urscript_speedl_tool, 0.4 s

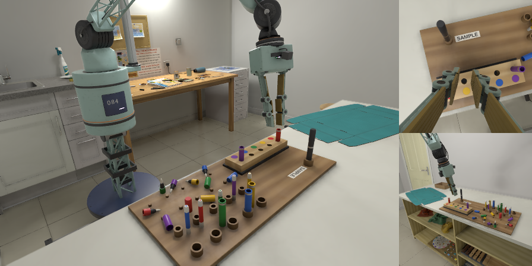R 248 289 780, 7 97 -23, -95 -1 -32, 27. Base. Camera 440, -2 39 92, 100 5 0

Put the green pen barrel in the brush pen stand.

speedl(in_tool([0.148, 0.186, 0.034, 0.05, -0.09, -0.23]), a=5)
rq_move(216)
set_base([0.000, 0.000, 0.000])
